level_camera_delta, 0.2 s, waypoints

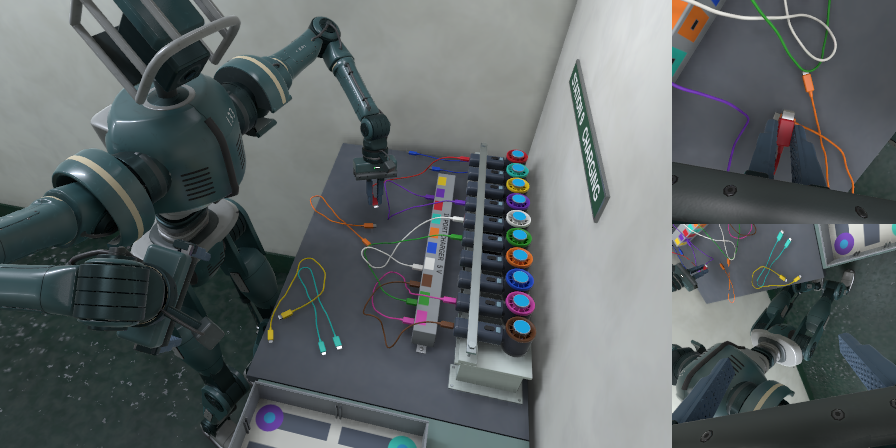R -210 542 420, 3 80 59, -30 57 -76, 110. L 98 905 1036, 2 97 -24, -99 -1 -15, 15. Base. Camera 1012, -1 69 72, 100 1 0

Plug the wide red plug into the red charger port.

L532466520495459503485 B500500500
